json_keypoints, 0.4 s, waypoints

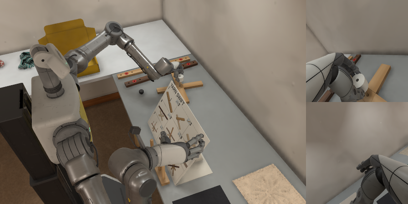R 422 -369 456, 53 73 -43, 81 -59 0, 104, tips 9 -10 133, 25 112 135, 7 113 135, -11 113 131. L 725 333 95, 26 3 -96, -61 -77 -19, 36, tips 14 -23 134, 25 -75 136, 7 -75 135, -11 -68 131. Base. Camera 193 -866 1125, 20 70 -69, 94 -33 -6
{"right": {"points": [358.4, -457.0, 507.1, 372.4, -332.8, 456.1, 472.4, -405.6, 456.1], "thumb": [8.8, -10.0, 133.1], "index": [24.9, 112.3, 134.9], "middle": [6.5, 112.7, 135.3], "ring": [-11.4, 113.1, 131.3]}, "left": {"points": [693.5, 330.1, 210.5, 707.9, 312.0, 89.5, 742.1, 354.8, 100.0], "thumb": [14.1, -23.3, 134.1], "index": [25.1, -75.2, 135.7], "middle": [6.8, -75.5, 135.5], "ring": [-11.0, -68.4, 131.1]}, "base": [0.0, 0.0, 0.000]}

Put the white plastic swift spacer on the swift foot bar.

{"right": {"points": [357.9, -457.0, 507.6, 371.7, -332.8, 456.4, 471.7, -405.7, 456.1]}, "left": {"points": [693.6, 329.3, 207.1, 712.7, 317.0, 87.5, 737.5, 348.1, 95.2], "thumb": [14.1, -40.6, 130.1], "index": [24.0, -64.6, 133.4], "middle": [7.0, -72.9, 134.8], "ring": [-11.0, -68.3, 131.1]}, "base": [-0.2, 0.0, 0.001]}
